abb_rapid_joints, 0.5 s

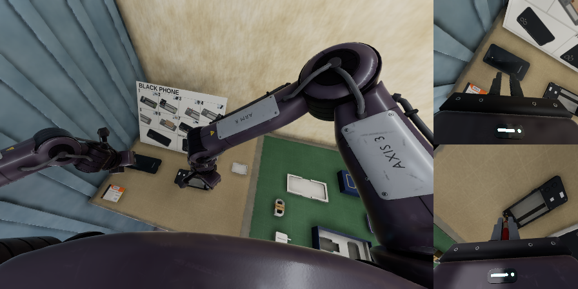R joints 104 -9 -126 97 -50 9 -127, 362 71 909, -1 0 -100, 62 79 0, 10. L joints 98 97 -117 130 -55 -31 -51, 402 382 971, 44 12 -89, 26 -97 0, 17. Torso joints 809. Base. Head 5 54. Camera 128 10 1510, 58 5 -81, 9 -100 0
T_ROB_R: MoveAbsJ [103.8,-9.3,-126.0,96.9,-50.4,9.4,-127.0], vmax, fine, tool0;
T_ROB_R: g_MoveTo 10.5;
T_ROB_L: MoveAbsJ [98.4,96.5,-117.0,129.8,-54.8,-31.2,-51.3], vmax, fine, tool0;
T_ROB_L: g_MoveTo 17.4;
Set_torso [809.0];
Set_base [0.0,0.0,0.0];
Set_head [5.1,54.0];

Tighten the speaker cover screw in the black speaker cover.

T_ROB_R: MoveAbsJ [104.8,-10.3,-127.2,96.6,-48.9,10.4,-142.4], vmax, fine, tool0;
T_ROB_R: g_MoveTo 0.1;
T_ROB_L: MoveAbsJ [98.5,96.6,-116.9,129.8,-55.0,-31.2,-51.2], vmax, fine, tool0;
Set_head [5.2,54.0];
